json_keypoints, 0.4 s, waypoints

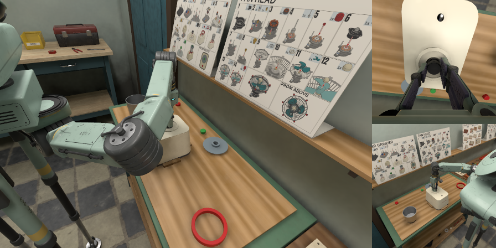R 613 5 169, 0 0 -100, -14 99 0, 30. Base. Camera 365 -591 615, 40 71 -58, 88 -47 3
{"arm": {"points": [613.3, 5.1, 289.1, 616.9, -19.2, 169.1, 609.9, 29.9, 169.2]}, "base": [0.0, 0.0, 0.000]}

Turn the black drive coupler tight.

{"arm": {"points": [614.0, 4.8, 288.7, 598.8, -11.0, 168.7, 629.3, 21.0, 168.8]}, "base": [0.0, -0.1, 0.000]}
